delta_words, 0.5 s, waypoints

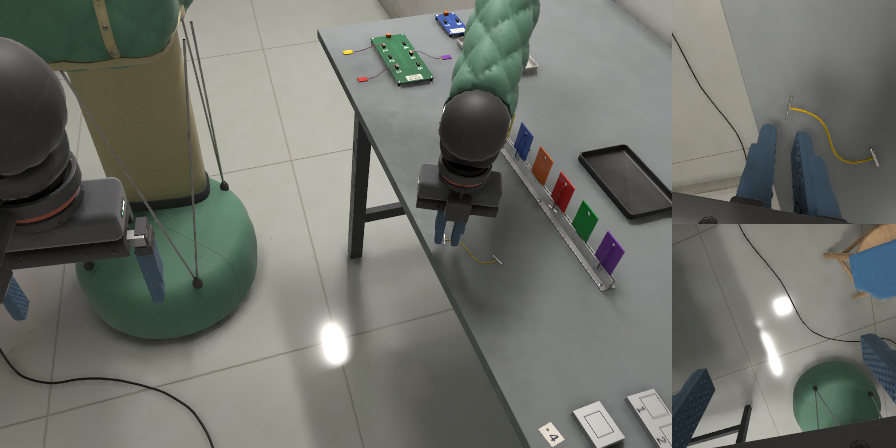R -216 437 303, 0 100 0, -99 0 -17, 110. L 180 663 577, 0 100 0, 99 0 -16, 13. Camera 695, 1 74 67, 100 -2 0

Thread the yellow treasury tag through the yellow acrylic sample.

R right 0 L down 20 away 1 tipaway 0
